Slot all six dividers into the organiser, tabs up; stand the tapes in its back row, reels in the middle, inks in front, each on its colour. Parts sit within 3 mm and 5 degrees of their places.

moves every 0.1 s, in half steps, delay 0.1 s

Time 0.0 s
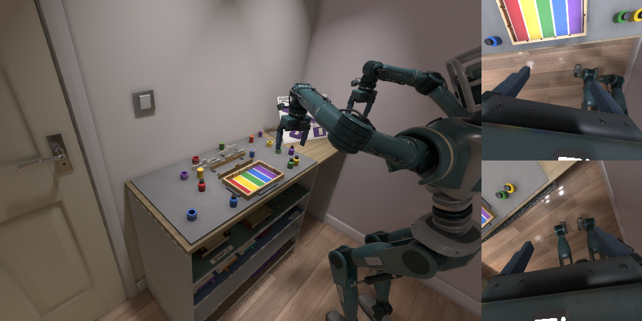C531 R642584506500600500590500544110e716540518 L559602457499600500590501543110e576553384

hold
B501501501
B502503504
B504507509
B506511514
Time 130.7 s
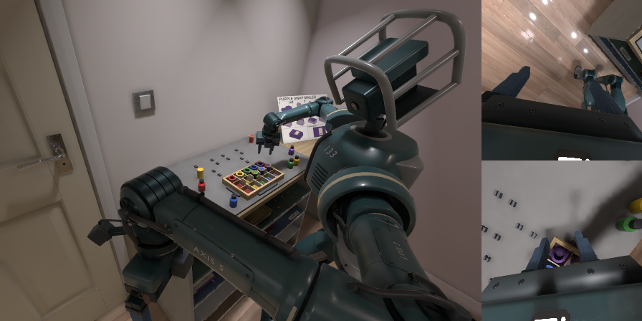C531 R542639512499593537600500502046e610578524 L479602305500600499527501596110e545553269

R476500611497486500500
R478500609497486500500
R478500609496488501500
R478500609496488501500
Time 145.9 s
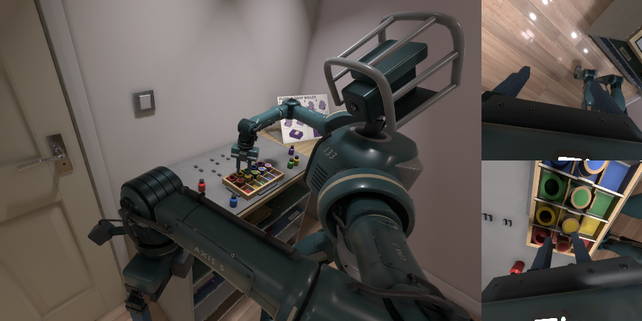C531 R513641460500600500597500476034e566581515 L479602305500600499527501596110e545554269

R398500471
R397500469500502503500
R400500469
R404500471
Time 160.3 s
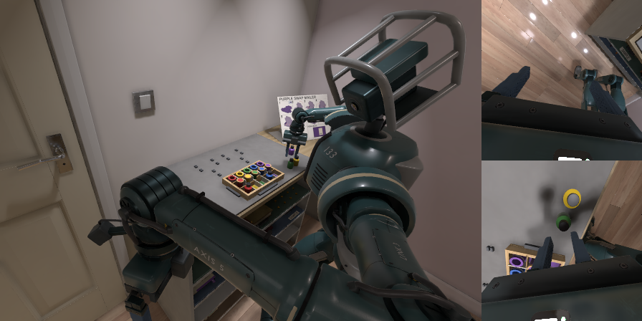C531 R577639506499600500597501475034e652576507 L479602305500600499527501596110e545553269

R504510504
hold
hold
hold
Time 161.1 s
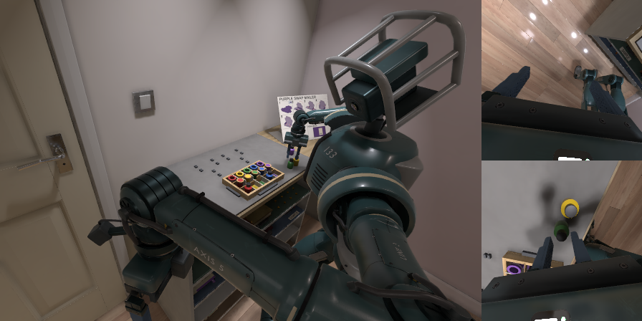C531 R579644508500600500597500475034e653575507 L479602305500600499527501596110e545553269

R501518501
R501510501
hold
hold
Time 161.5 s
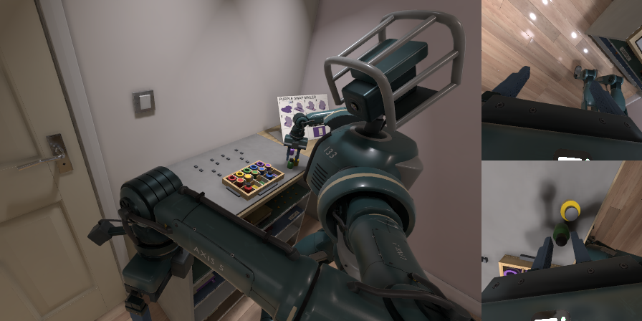C531 R579646508500600500597500475034e653575507 L479602305500600499527501596110e545553269

R499500499500500500466
hold
R500500500
hold
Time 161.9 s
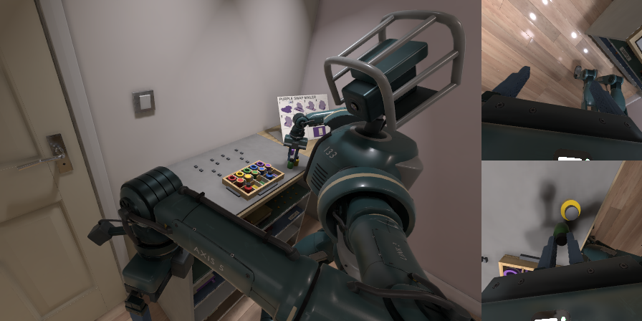C531 R579646508500600500597500475019e653575507 L479602305500600499527501596110e545553269

hold
hold
R497494497e496508501
R495484494e496512501
R482464484
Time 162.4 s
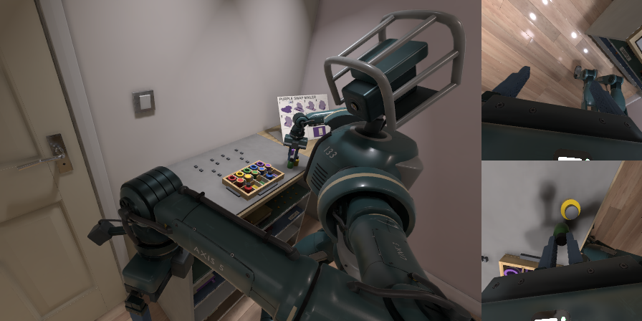C531 R578645507500600500597500475018e653576507 L479602305500600499527501596110e545553269

R470446473
R457434458
R447432451499498499500
R442442445
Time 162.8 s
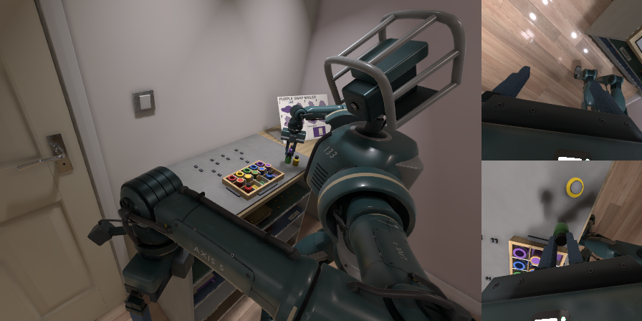C531 R571633500500600500597500475018e648577511 L479602305500600499527501596110e545553269

R441454440
R441474438500500500500
R441488438
R444498438
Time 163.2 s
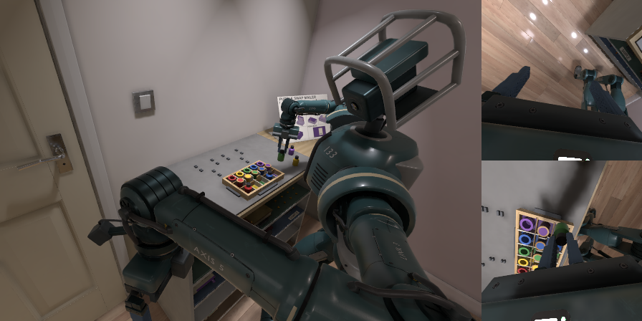C531 R558625487500600500597500476018e628577521 L479602305500600499527501596110e545553269

R445500439
R445500436e392494509 Le500500500
R448502439
R453510445501498501500
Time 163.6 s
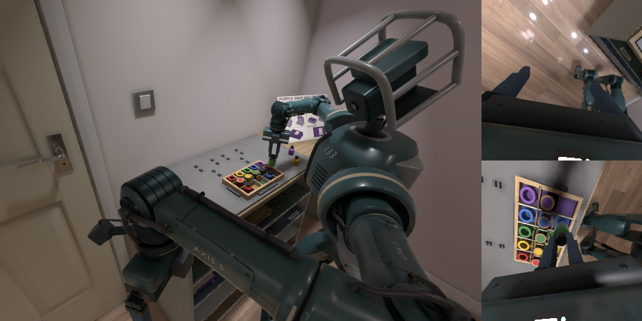C531 R546625473500600500597500476018e604577525 L479602305500600499527501596110e545553269

R461522454
R475536466
R483544478
R491542490
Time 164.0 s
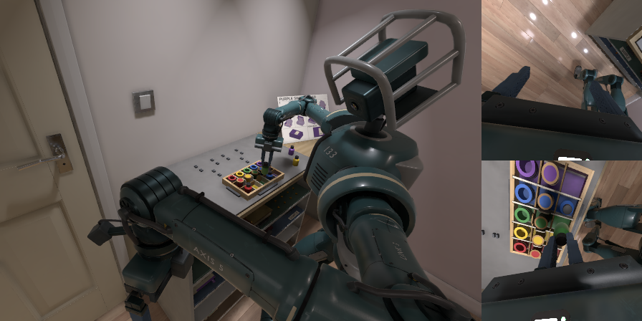C531 R539632464500600500597500476018e586579523 L479602305500600499527501596110e545553269

R497534497
R500522500
R500512500
hold
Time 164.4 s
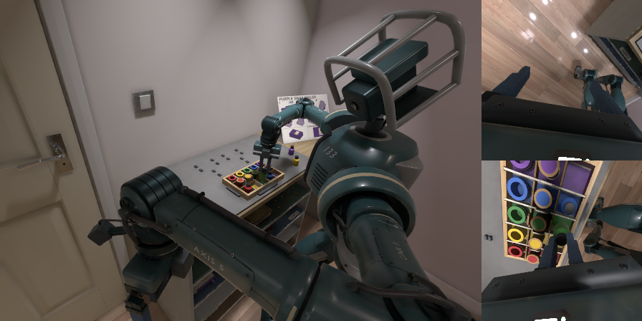C531 R538637463500600500597500476018e585581522 L479602305500600499527501596110e545553269

hold
hold
R500504500
R500512500
R501522501
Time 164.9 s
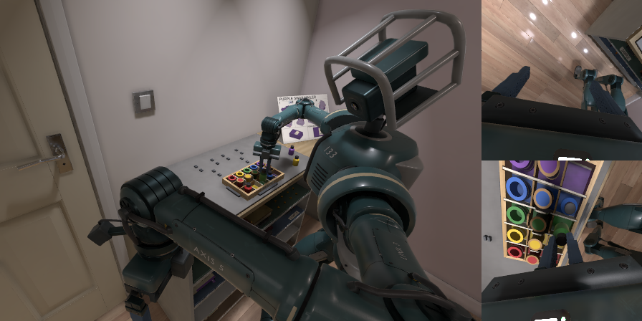C531 R538638463500600500597500476018e585581522 L479602305500600499527501596110e545553269

R500528500
R500528500
R500522500
R499514501499500501500
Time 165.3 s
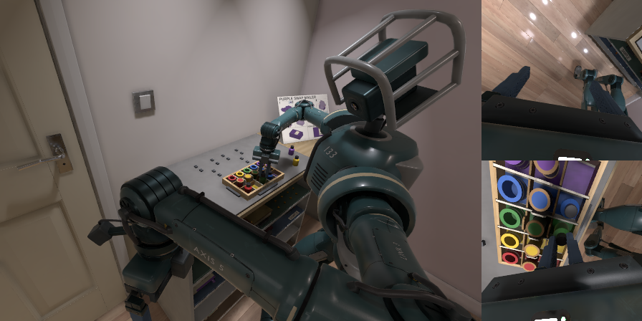C531 R538644463500600500597500476018e585584522 L479602305500600499527501596110e545553269

R500506500499500501510
R500502500500500500508
R500500500
hold
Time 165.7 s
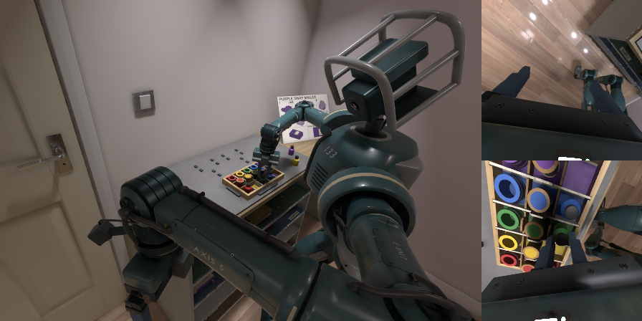C531 R538645463499600500597500476026e585584522 L479602305500600499527501596110e545553269

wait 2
R500488500
R500474500
R503462503
R507460510500500500508
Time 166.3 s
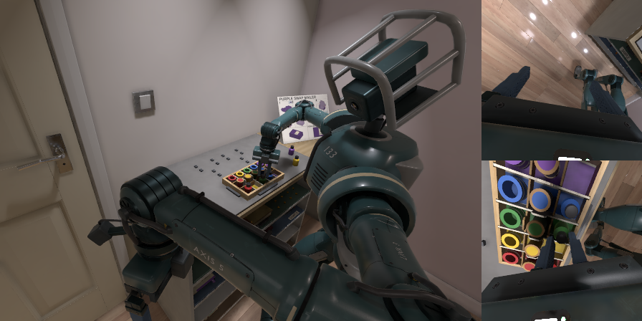C531 R538643463499600500597500476026e585583522 L479602305500600499527501596110e545553269

R518474529497500500500
R530490551
R542498570497500500500
R550500582496500501500
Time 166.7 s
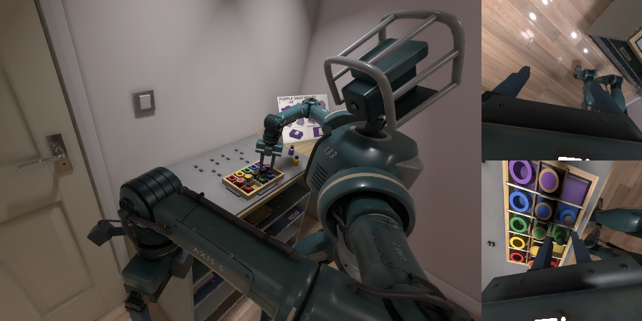C531 R542637470499600499597500476034e595581524 L479602305500600499527501596110e545553269

R554500586496500501500
R555500588496502501500
R554500589496502501500
R552500590496500501500e596492469
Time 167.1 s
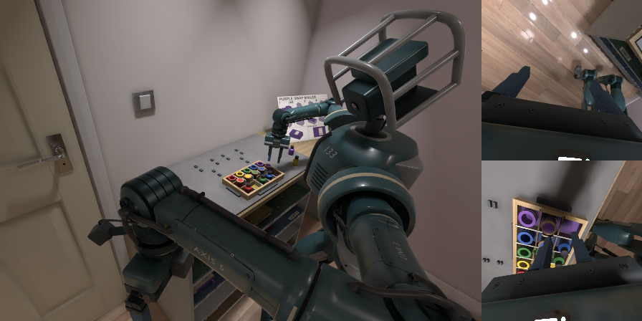C531 R553637488498600495597500476034e622578522 L479602305500600499527501596110e545553269

R552500588e581498467
R552500588497500500500
R554502589496500501500
R554502589496500501500
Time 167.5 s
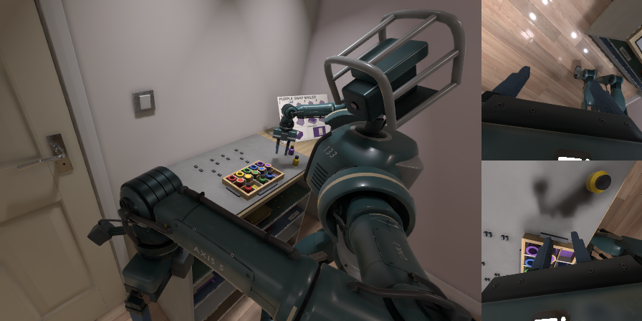C531 R565637508498600492597500475034e641576515 L479602305500600499527501596110e545553269

R554500589497500500500e534498478
R554498589497500500500e525504483
R551500586497500500500e516500488
R548502583497500500500e510500493
